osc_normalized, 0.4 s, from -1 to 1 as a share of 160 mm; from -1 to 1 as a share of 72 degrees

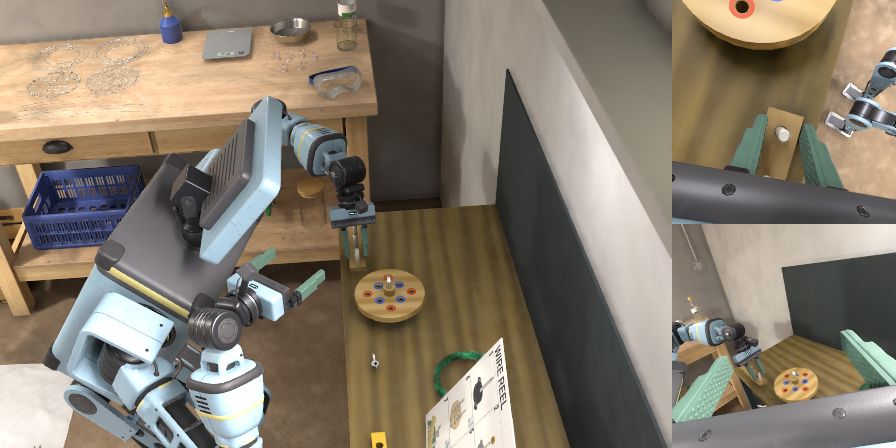R 387 -100 388, 39 92 -7, 92 -38 4, 110. L 386 332 48, 17 -40 -90, -93 -37 -1, 34. Camera 802 -1116 1375, -24 74 -63, 96 26 -6

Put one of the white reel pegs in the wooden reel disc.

[0.000, 0.000, 0.000, 0.000, 0.000, 0.000, -1.00, 0.000, 0.000, 0.000, 0.000, 0.000, 0.000, 0.89]
